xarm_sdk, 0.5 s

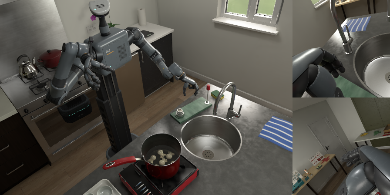R 512 -381 1584, 89 25 -37, 29 -96 5, 96, tips 17 -13 122, 29 106 123, 6 107 125, -18 107 121. L 567 250 1095, 17 -19 -97, -76 -65 0, 59, tips 17 -4 124, 26 -79 125, 6 -79 125, -13 -40 66. Base. Camera 1239 -838 2100, -57 54 -62, 75 66 -11
right.set_servo_cartesian([511.6, -381.0, 1584.4, 172.5, -67.8, 23.7])
right.set_gripper_position(850)
right.move_thumb(16.8, -12.7, 121.9)
right.move_index(29.1, 106.0, 123.5)
right.move_middle(5.6, 107.0, 124.6)
right.move_ring(-18.0, 106.8, 121.1)
left.set_servo_cartesian([567.0, 250.5, 1095.2, -179.9, -14.9, -49.3])
left.set_gripper_position(520)
left.move_thumb(17.2, -4.0, 123.8)
left.move_index(26.5, -79.2, 124.7)
left.move_middle(5.6, -79.2, 124.7)
left.move_ring(-13.1, -39.8, 66.1)
base.move(0.0, 0.0, 0.0)

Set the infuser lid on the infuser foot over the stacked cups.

right.set_servo_cartesian([511.7, -381.7, 1584.2, 172.6, -67.8, 23.6])
left.set_servo_cartesian([606.1, 342.7, 1138.7, -179.5, -3.8, -65.1])
left.set_gripper_position(384)
left.move_thumb(17.2, -13.8, 123.7)
left.move_index(26.3, -75.9, 124.7)
left.move_middle(5.6, -75.6, 124.7)
left.move_ring(-13.2, -39.8, 66.2)
base.move(-0.1, 0.0, 0.0)
